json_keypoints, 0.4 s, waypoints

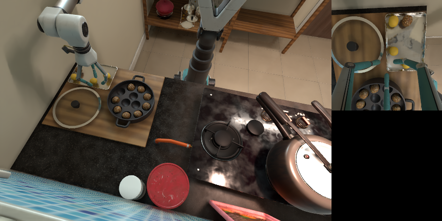R 454 -543 85, 0 -9 -100, -80 60 -5, 46, tips 0 -29 199, 26 14 199, -26 15 199. Base. Camera 909 -160 759, -46 -4 -89, -13 99 2
{"arm": {"points": [454.1, -532.2, 204.9, 480.9, -562.5, 87.2, 427.9, -522.9, 83.6], "thumb": [0.0, -29.4, 199.1], "index": [25.9, 14.4, 199.4], "middle": [-25.6, 14.7, 199.2]}, "base": [0.0, 0.0, 0.000]}

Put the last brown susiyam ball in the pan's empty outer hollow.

{"arm": {"points": [370.9, -654.6, 188.6, 389.5, -705.1, 76.4, 348.9, -653.9, 66.1], "thumb": [0.0, -29.0, 199.1], "index": [25.0, 14.6, 198.8], "middle": [-25.2, 14.7, 199.2]}, "base": [-0.1, 0.0, 0.000]}
